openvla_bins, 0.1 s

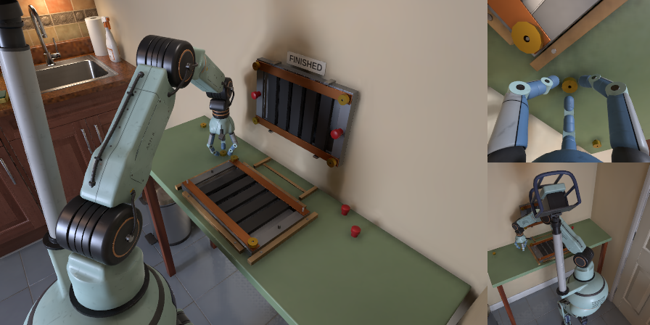R -77 -46 1164, 2 80 60, -89 -26 37, 36, tips 0 -26 146, 23 14 146, -23 14 146. Base. Camera 677, -2 -80 -59

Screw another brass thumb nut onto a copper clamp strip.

128 129 129 128 128 128 65 128 128 128 128 128 128 128 128 128 128 128 128
